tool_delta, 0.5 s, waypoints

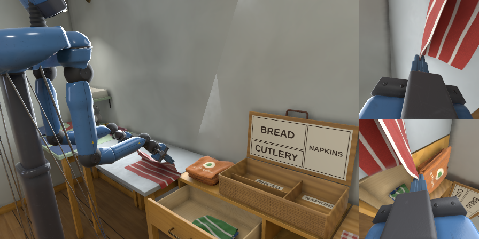R -93 626 1359, 59 74 31, 54 -65 53, 2. L -344 627 1621, 52 76 39, -55 65 -53, 2. Base. Camera 1547, -2 27 96, 100 7 0

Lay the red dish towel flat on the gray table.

R505439508482502503499 L495560509519499501498 B500500500
